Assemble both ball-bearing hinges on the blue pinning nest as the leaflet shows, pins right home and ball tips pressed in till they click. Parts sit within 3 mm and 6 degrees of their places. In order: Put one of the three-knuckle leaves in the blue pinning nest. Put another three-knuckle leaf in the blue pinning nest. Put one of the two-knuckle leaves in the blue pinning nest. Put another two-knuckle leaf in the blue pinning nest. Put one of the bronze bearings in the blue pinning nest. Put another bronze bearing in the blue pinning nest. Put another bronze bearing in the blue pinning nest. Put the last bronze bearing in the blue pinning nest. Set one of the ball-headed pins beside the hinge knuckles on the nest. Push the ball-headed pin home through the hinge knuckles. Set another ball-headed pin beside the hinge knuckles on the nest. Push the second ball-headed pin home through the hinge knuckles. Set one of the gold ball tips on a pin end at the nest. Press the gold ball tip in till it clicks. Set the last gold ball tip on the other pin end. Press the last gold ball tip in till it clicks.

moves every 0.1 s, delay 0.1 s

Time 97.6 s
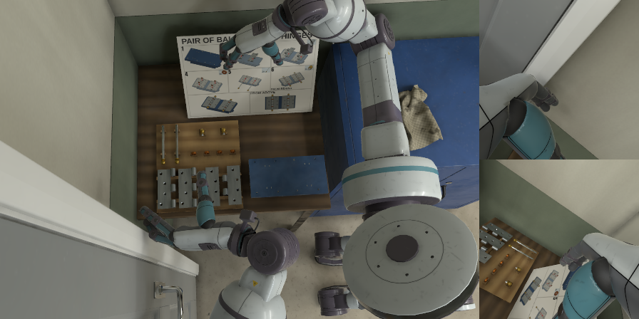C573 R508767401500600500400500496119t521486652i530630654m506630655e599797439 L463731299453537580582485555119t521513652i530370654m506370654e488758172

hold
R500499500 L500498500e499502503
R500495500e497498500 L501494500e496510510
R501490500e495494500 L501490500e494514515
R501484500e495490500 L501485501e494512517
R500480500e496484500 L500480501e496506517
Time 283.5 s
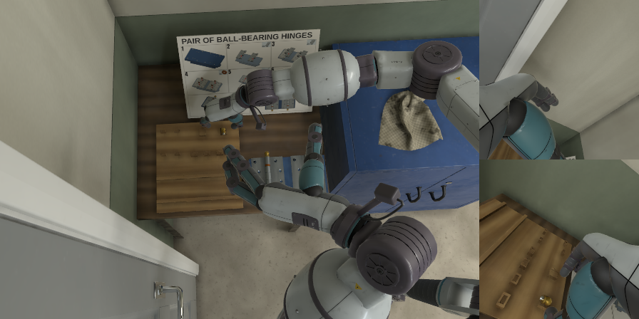C573 R483827377499600500400499500049t525514652i521611655m509554593e622753387 L512669307481536591595485526119t521514652i530370654m506370654e522746216

Rt497487498i500507498
Rt498493498i500503499
hold
hold
R500493501497501500500
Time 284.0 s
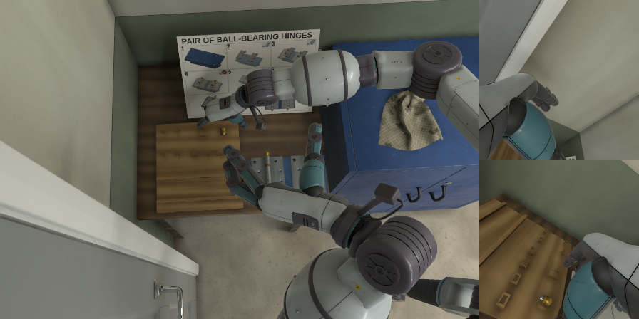C573 R483827377499600500400499500084t522487652i521629653m509554593e622753387 L512669307481536591595485526119t521514652i530370654m506370654e522746216

R501486503494501501500t500508502i500492502
R502487506492502502500t500512502i500488502
R503495507490502502500t500514502i500486502
R503510504493501501500t500513500i500488500
R500520502t500511500i500489500
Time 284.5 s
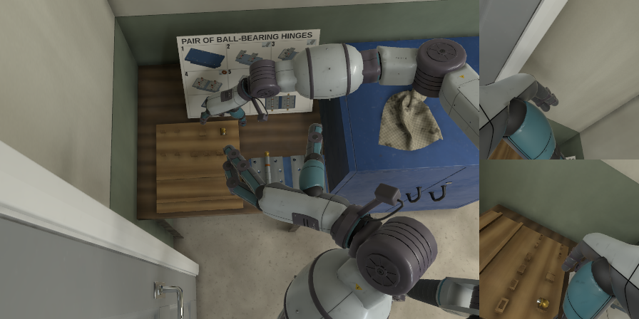C573 R484822378498600491400498502071t522495653i521620655m509554593e625752388 L512669307481536591595485526119t521514652i530370654m506370654e522746216

R499521500t500510500i500490500e497506497
R500515500t500510500i500490500e498503498
R500506500t500511500i500489500
Rt500510500i500489500
R501501500t500510500i501489500
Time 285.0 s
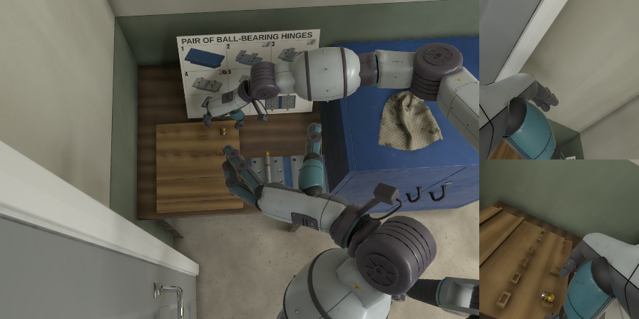C573 R484830378497599486400497502043t522514653i521601655m509554593e624755387 L512669307481536591595485526119t521514652i530370654m506370654e522745216

Rt500509500i501489500
Rt500509500i501489500
Rt499509500i500495500
Rt500509500i501495500
Rt500502499i500496499m500500499
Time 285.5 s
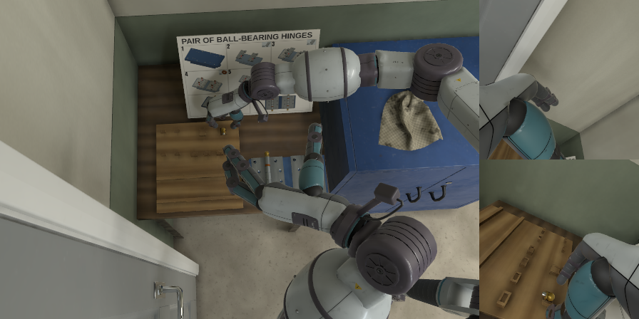C573 R484831378497599486400497503021t521528654i523585655m509554593e624755387 L512669307481537591595485526119t521514652i530370654m506370654e522746216

Rt500504499i501491499m500500496
Rt500502500i500499500m500501500
Rt500503500i500499500m500500501
Rt500499501i500503501m500500503
Rt500501500
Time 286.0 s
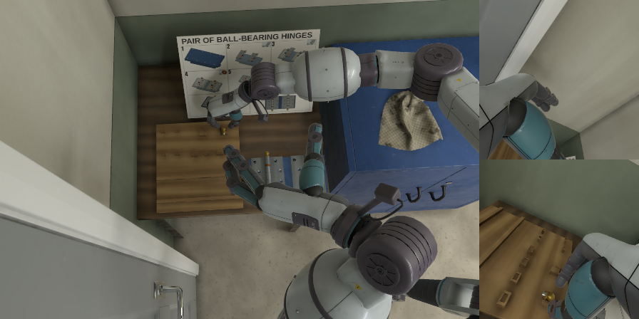C573 R484830378497599487400497503013t522534653i523580654m509554592e624755387 L512669307481536591595485526119t521514652i530370654m506370654e522746216

Rt500501500i500502500
R500503497500501501500t500501500
R500507494
R500510493
R499510495
R499510497499500500500
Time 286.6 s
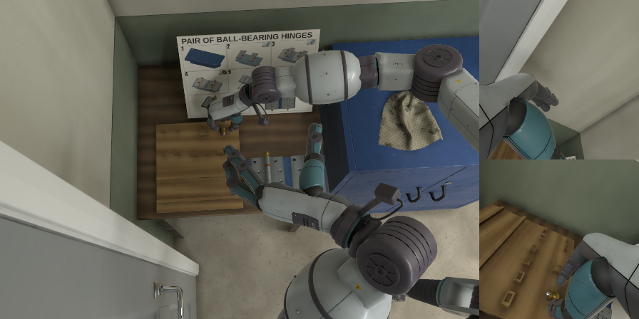C573 R484833377496599487400497503013t522534653i523582655m509554593e624756386 L512669307481537591595485526119t521514652i530370654m506370654e522746216

R500509499
R500505500
hold
hold
Rt500504500i500498500
Rt500506500i500496501
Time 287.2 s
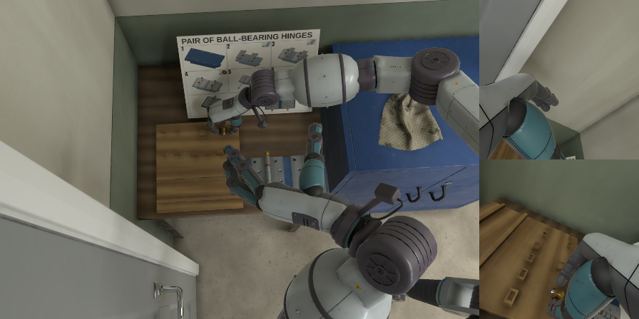C573 R484836376496599486400497504013t522534653i523582655m509554593e624758385 L512669307481536591595485526119t521514652i530370654m506370654e522746216

hold
Rt499505500i500495500
Rt500505500i501493500
Rt500500499i501493500
Ri501494500
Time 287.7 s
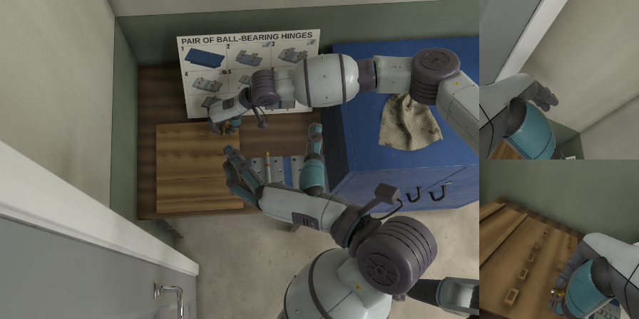C573 R484836376496599486400497504004t521540654i524576655m509554593e624758385 L512669307481536591595485526119t521514652i530370654m506370654e522746216

Rt500508498i501494498m500500499
Rm500500497
Ri501495498m500500496
Ri501494498
Rt501507498i501492497m500500497
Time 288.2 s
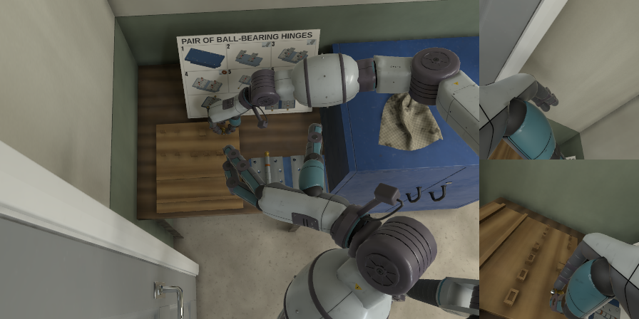C573 R484836376496599486400497504000t521543653i524572655m509554591e624758385 L512669307481536591595485526119t521514652i530370654m506370654e522746216

Rt501508498i501491497m500500497
R500497500t501510497i501491497m500500497
R500487500t501511497i501490497m500500497
R502476499t501512497i502489497
R507468498m500500497
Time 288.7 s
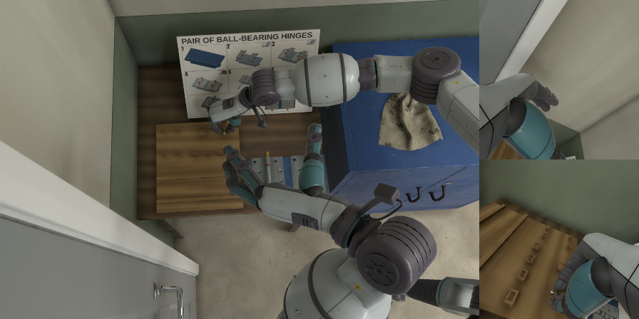C573 R484834376496599486400497503000t521544653i524572655m509554586e624757386 L512669307481537591595485526119t521514652i530370654m506370654e522746216

R519471495t502510497i502490496m500500496
R535480492t502510497i502490496e534482516
R547491489m500500497e544481517
R553496488t502512496i502488496m500501497
R555499487t502514496i501487496
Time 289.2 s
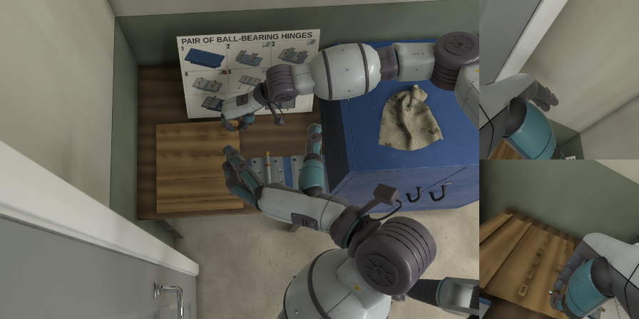C573 R497822373495599487400496504000t521545653i525571654m509555581e638749393 L512669307481536591596485526119t521514652i530370654m506370654e522746216

R554499487m500501499
R554500486499499499500i501491497m500500501
R554500486t501511496i502490496
R553499487t499497502i499503502m500499514
R536499492t500500502i500501502
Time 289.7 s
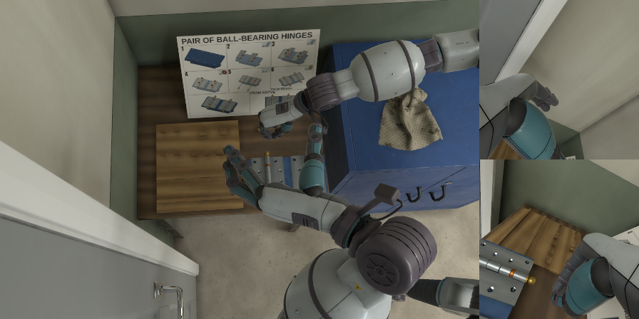C573 R523822367496599487400496503000t522550652i525566653m509555580e662738398 L512669307481536591596485526119t521514652i530370654m506370654e522746216

R515500497
Rt500502499i500497499
R498502500t502512496i502488496m500500498
R498501500499500499500t502521492i503480492m500499496
Rt501513496i502488496
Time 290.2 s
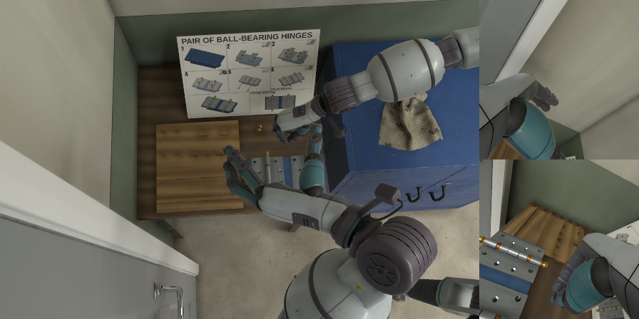C573 R535822364496599486400496503000t521550653i525566655m509555593e669733399 L512669307481536591595485526119t521514652i530370654m506370654e522746216

R501499500t501504499i501496499m500500496
Rt501501499i501499500m500500497
Rt500493501i499510502
R499501500t500476504i497532504m500500501
Rt501455503i497550501m500500504
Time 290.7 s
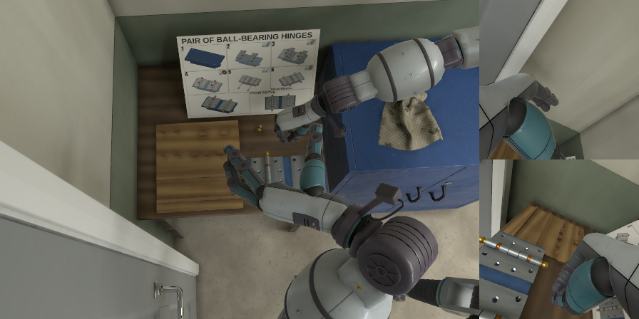C573 R535821364497599486400497503000t521549653i525568655m509554587e669734399 L512669307481536591595485526119t521514652i530370654m506370654e522746216

Rt501448499i498547497m499500505
Rt501464497m499501504
Rt500476495i500517495
hold
Rt500494498i500505498
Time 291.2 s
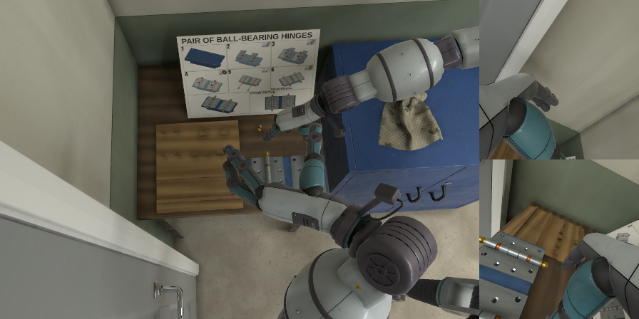C573 R535822364497599486400497503077t522492654i522624654m508555592e669734399 L512669307481536591595485526119t521514652i530370654m506370654e522746216

hold
R500500500500499500500t500502501i499497501
R499499501500496500500t500506501i499494500
R497499502501492500500t500509501i500492500
R495499504501487500500t500511501i500491499
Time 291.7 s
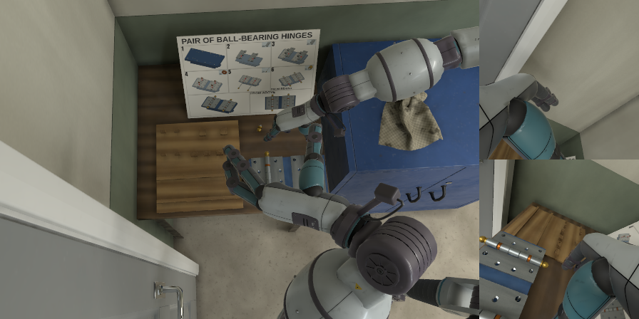C573 R535821364497599486400497501080t522488652i521621655m508555593e669734399 L512669307481536591595485526119t521514652i530370654m506370654e522746216

R494499505501483500500t500511501
R492497506501478500500i500495499
R491496506501475499500t500504499i500493500
R490496506501471499500t500506499i500491496
R489496507501469500500t500509499i501490490
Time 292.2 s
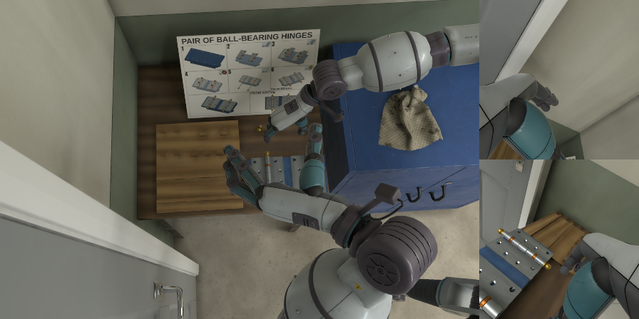C573 R532820367502599487406498467059t522502654i522609655m508555593e663737399 L512669307481536591595485526119t521514652i530370654m506370654e522746216

R489497507501468500500t500509498i502490485
R489496507501468499500t500509493i503491485
R489496506501467499500t501510486i502491491e457514492
R489498506502467499500t502510482i501491496
R489499505502468498500t502509487i501491499
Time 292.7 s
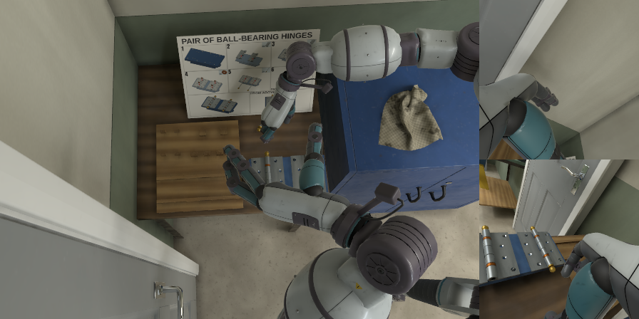C573 R526818370507599492439497421036t523517647i525591636m508555593e645745395 L512669307481537591595485526119t521514652i530370654m506370654e522746216

R490501505502468498500t501508493
R490503504502468497500t500509498
R490506504503468496500t500508499e447502482
R489507503503468496500t500497502i500499500e447499480
R489508503503467496500t501499499i501495498m501499498e449499478
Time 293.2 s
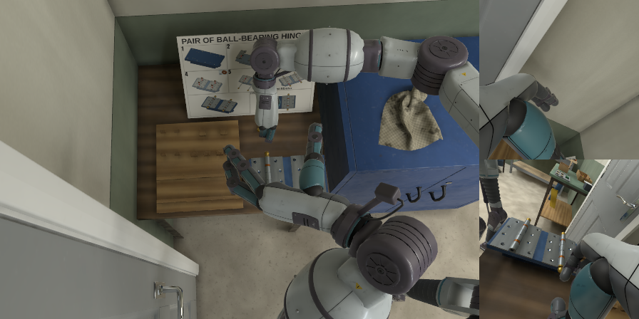C573 R522818373510599497487499401019t524530633i526583635m508555593e621750388 L512669307481537591595485526119t521514652i530370654m506370654e522746216

R490510502503467496500t500499500i500499500m501500500e452500477
R491510502503468496500t500505499i500501500m500500501e455499477
R490509503503468496500t500501500i500501501e459497477
R491510502504468496500t500504499i501496499m500500498e463496477
R492510502504469496500t500501500i500501500m500499500e468493480
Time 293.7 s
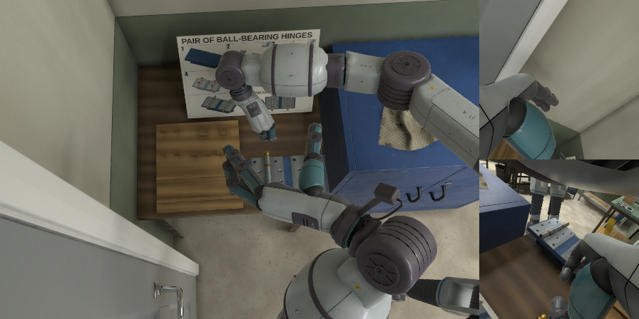C573 R516823374513599507549500413016t524532633i526582635m508555593e598749376 L512669307481536591595485526119t521514652i530370654m506370654e522745216

R492507502503472497500t500501500m500500501e473488485
R494507502503476497500t499501500e480489488
R497508502503481498500t500501500e485492491
R497509503502487499500e490494493
R497511502502493499500e491498493
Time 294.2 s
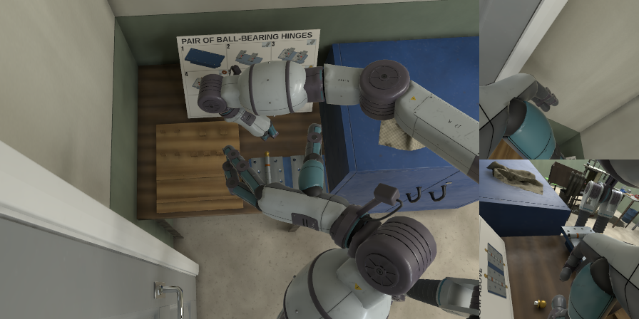C573 R512828375511598516583500444014t524534633i526582635m508554593e586745369 L512669307481536591595485526119t521514652i530370654m506370654e522746216

R499516500501497499500e493504493
R499516501
R499514501
R501512500
hold
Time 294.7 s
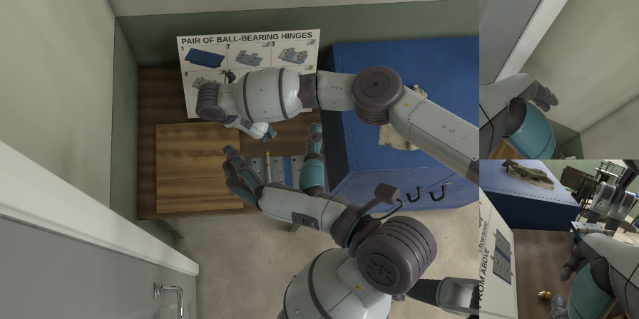C573 R511835375511598517586499450014t524534633i526583635m508554593e582747365 L512669307481536591595485526119t521514652i530370654m506370654e522746216

R500501500
hold
hold
hold
hold
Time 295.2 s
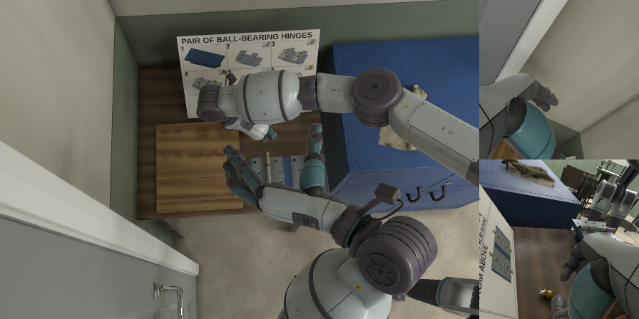C573 R512837375511598518586499450014t524534633i526583635m508554593e582747365 L512669307481536591595485526119t521514652i530370654m506370654e522746216

hold
R499500500
hold
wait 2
R503501503500499500500
R505503506500498500500
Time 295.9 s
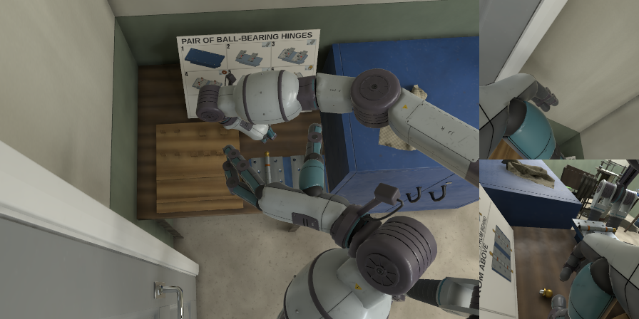C573 R511837375511598518586499450014t524534633i526583635m508554593e582747364 L512669307481536591595485526119t521514652i530370654m506370654e522746216

R507506508500498500500
R507508507500498500500
R505508505
R502507502
hold
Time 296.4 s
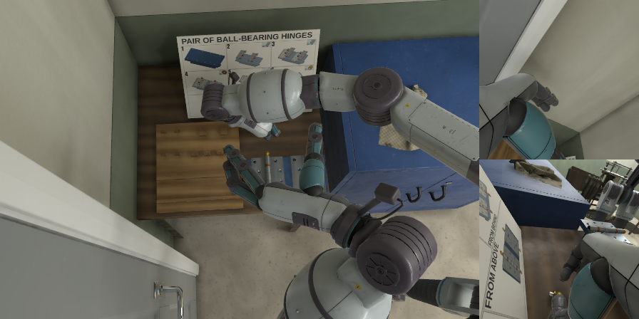C573 R514840379510598518588499452014t524534633i526583635m508554593e584748366 L512669307481537591595485526119t521514652i530370654m506370654e522746216

hold
hold
hold
R500501500
R500503500
R500505500
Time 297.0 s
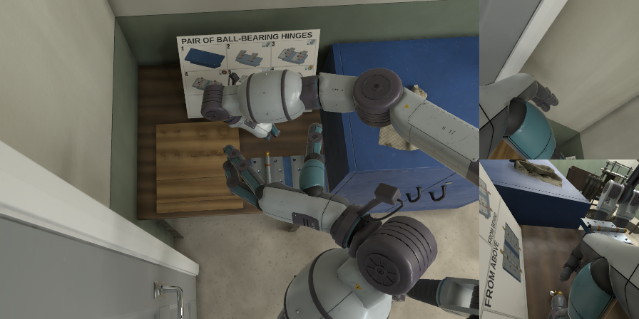C573 R514841379510598518588499452014t524534633i526583635m508554593e584749365 L512669307481536591595485526119t521514652i530370654m506370654e522746216

R500506500
R500505500
R500505500
R500506500
R500506500
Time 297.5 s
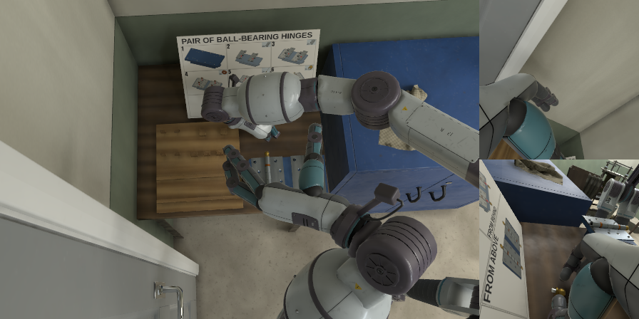C573 R514843379511598518588499452014t524534633i526583635m508554593e583750364 L512669307481536591595485526119t521514652i530370654m506370654e522746216

R500506500
R499506500
R500507500
R500500500
Rt499499501
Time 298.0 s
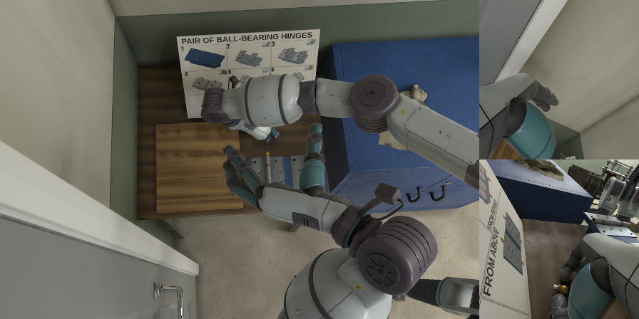C573 R514846379510598518588499452013t525535633i526582635m508554593e582752362 L512669307481536591595485526119t521514652i530370654m506370654e522746216

hold
hold
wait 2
Rt500500501i500499500
Rt500504500i500496500
R500500499500499500500i500495500
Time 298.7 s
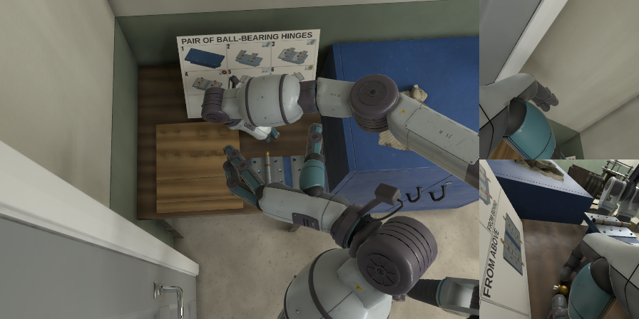C573 R514846379510598518588499452014t524534633i526583635m508554593e582752363 L512669307481536591595485526119t521514652i530370654m506370654e522746216

Rt500504500i500495500
R500500500i501495500
Ri501495500
Rt500501500i501495500
Rt500503500i500495500
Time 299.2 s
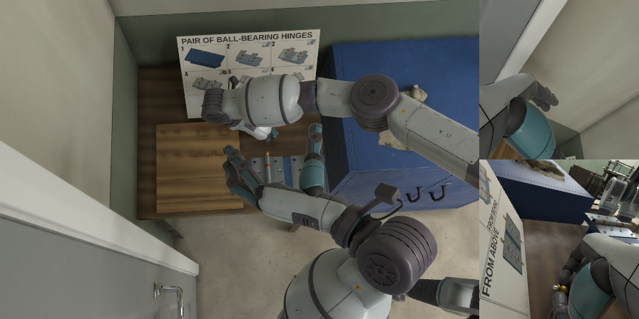C573 R514846379510598518588500453006t524539633i527576635m508554593e582752363 L512669307481536591595485526119t521514652i530370654m506370654e522746216

Rt500504500i500495500
R500501500t500501500i499500500
Rt500501499i500499499m500500499
Rt500503498i501497498m500499496
hold
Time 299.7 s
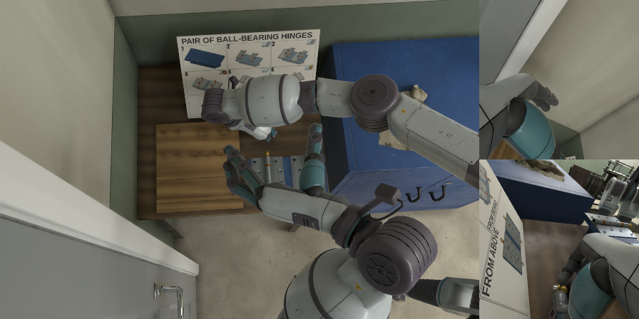C573 R514846379510598518588500453002t524541633i527572635m508555593e582752363 L512669307481536591595485526119t521514652i530370654m506370654e522746216

Rt500504499i501496499m500500496
R500501500m500500496
Ri500496499m500500496
Rt500504499m500500496
Rm500500496
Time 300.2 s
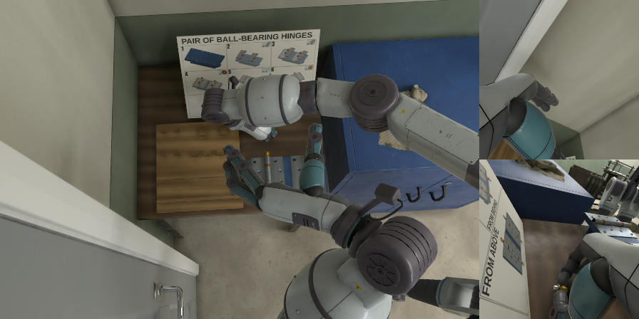C573 R514846379510598518588500453001t524541633i527570635m508554587e582752363 L512669307481536591595485526119t521514652i530370654m506370654e522746216

hold
R500500500i501496498m500500496
R500498500
R500496499
R500494498m500501498
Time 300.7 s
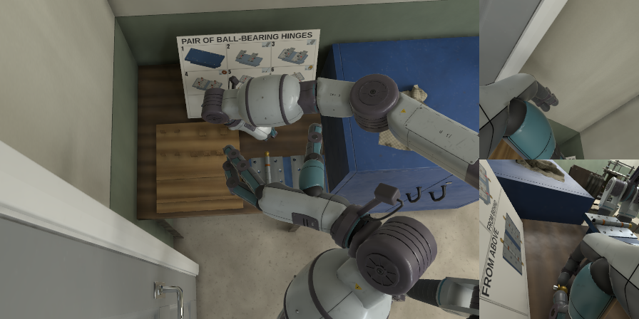C573 R514846379510598518588499453001t524541633i527570635m509554581e583752363 L512669307481537591595485526119t521514652i530370654m506370654e522746216

R500493498
R500493499
R500493499
R500493499
R500493499
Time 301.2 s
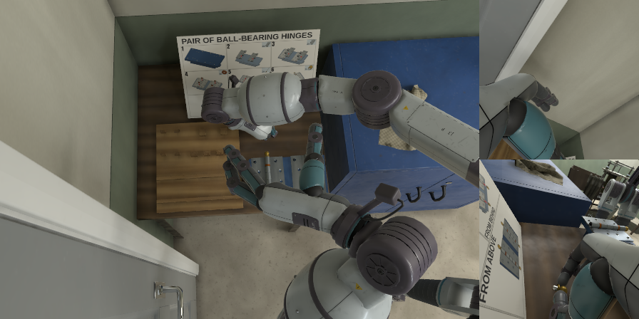C573 R514843378510598518588500453001t524541633i527570635m509555579e584750365 L512669307481536591595485526119t521514652i530370654m506370654e522746216

R500495499
hold
hold
R500494498500502500500
R500486496500505500500
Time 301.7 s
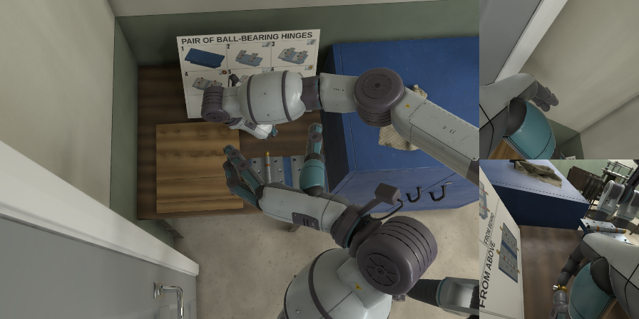C573 R514840378510598518588500453001t524541633i527570635m509555579e584749366 L512669307481536591595485526119t521514652i530370654m506370654e522746216

R501478494500507501500
R501476492500510500500
R500482495500516500500
R498491497499522500500e503498503
R498496499499528500500
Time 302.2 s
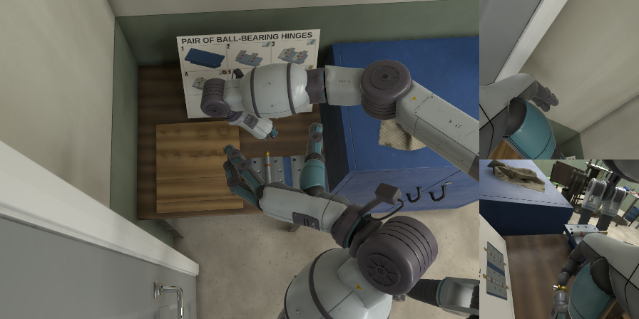C573 R514830375512598517580501439001t524541633i527570635m509555579e588746370 L512669307481536591596485526119t521514652i530370654m506370654e522746216

R497495500500531500500
R498495500500533500500
R498494499499533501500
R498495499499533501500e522501515
R497496500499533501500
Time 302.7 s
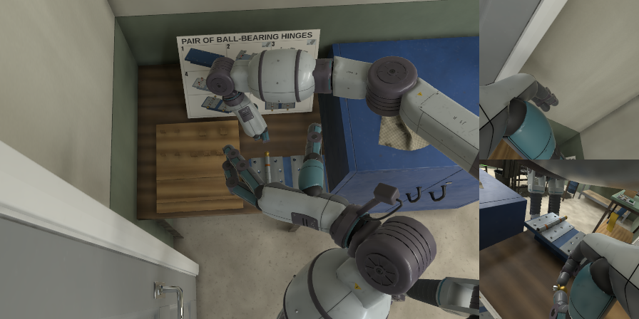C573 R513827373520598508536501407001t524541633i527570635m509555579e593748373 L512669307481536591595485526119t521514652i530370654m506370654e522746216

R496496500499533501500
R496497500499533501500
R493497501499533501500
R490497502500533501500e530499516
R484499503500533502500e525499513
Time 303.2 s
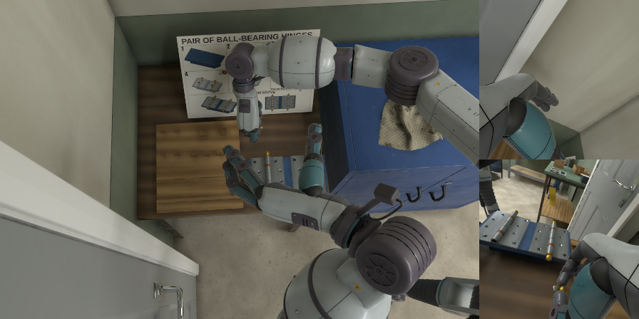C573 R511825373521598496478501402001t524541633i527570635m509555579e606749381 L512669307481536591595485526119t521514652i530370654m506370654e522746216

R478502504500533502500t501504498m500501500e520501509
R475504504499534502500e517503506
R475505505500534502500e517502506
R476504506500533502500e516500507
R477505504500533502500e514499506
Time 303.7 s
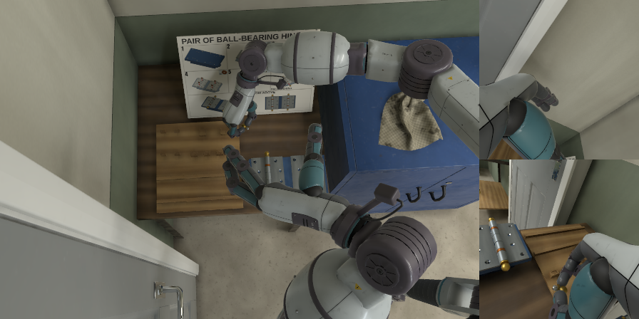C573 R499826374516598485427501432001t524541633i527570635m509556579e615749386 L512669307481536591595485526119t521514652i530370654m506370654e522746216

R477505504500533502500e512498506
R476502505501532502500e509495505
R480505503501529502500e506494505
R483507502501526502500
R487511502501518501500
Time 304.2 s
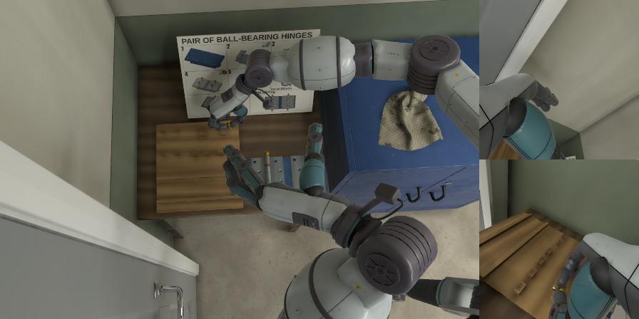C573 R487828376505598479402501482001t524541633i527570635m509556579e619747388 L512669307481537591595485526119t521514652i530370654m506370654e522746216

R491516502501510501500
R496518501
R499514500
R499506500
hold
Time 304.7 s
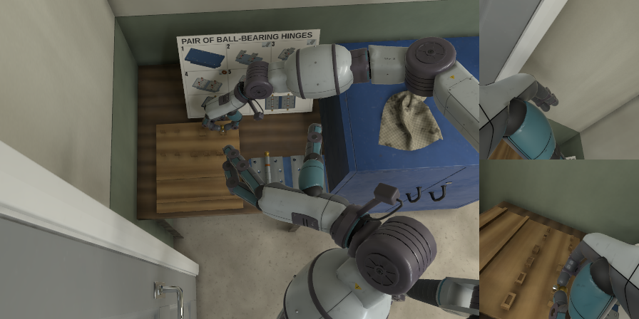C573 R483835376501598479400501500001t524541633i527570635m509556579e617749387 L512669307481537591595485526119t521514652i530370654m506370654e522746216

hold
hold
hold
hold
R501502500
R501504500
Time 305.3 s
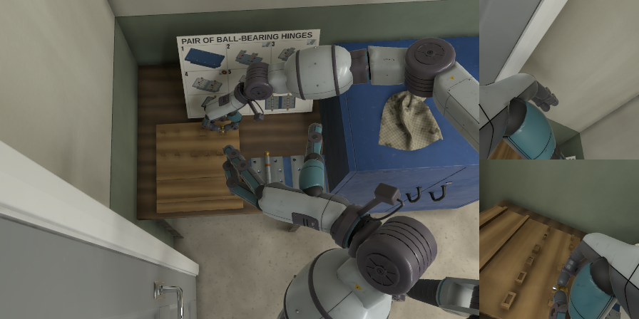C573 R483836376501598479400501500001t524541633i527570635m509556579e617749387 L512669307481536591595485526119t521514652i530370654m506370654e522746216

R501506500
R500506500499500501500
R500506500
R501505500
R501505500
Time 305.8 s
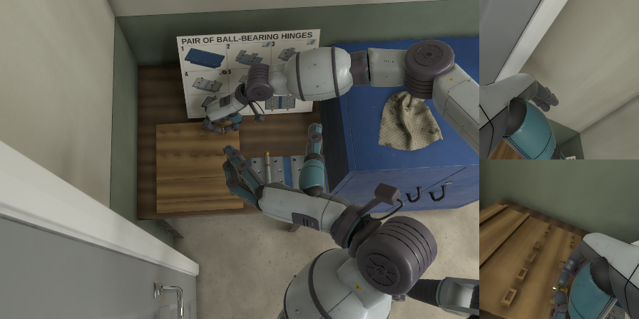C573 R483838376500598478400500500001t524541633i527570635m509556579e617751386 L512669307481536591595485526119t521514652i530370654m506370654e522746216

R500506500
R500506500
R500504500
R500500500
hold
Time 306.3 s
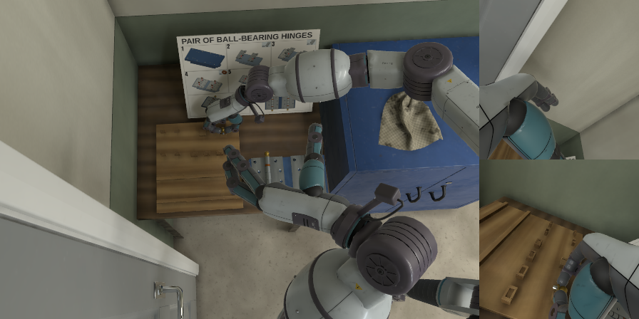C573 R483840376500598478400500500001t525542633i527570635m509556579e617752385 L512669307481536591595485526119t521514652i530370654m506370654e522746216

hold
hold
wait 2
Rt501503499i500497499
Rt500501500i500499500
Rt500499500i500501500
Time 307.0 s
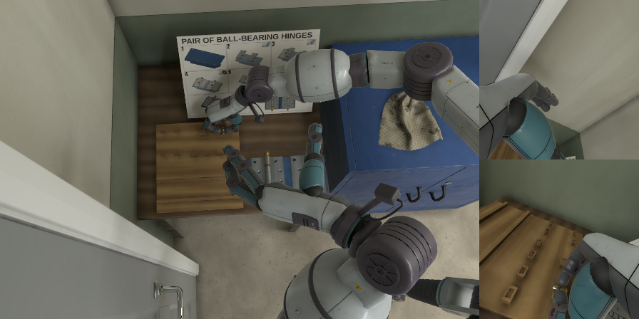C573 R483840376500598478400500500001t525542633i527570635m509556579e617752385 L512669307481536591595485526119t521514652i530370654m506370654e522746216

hold
Rt500499500
Rt500499500i500501500
Rt500497500i500503500
Rt500493500i499508499m500499503
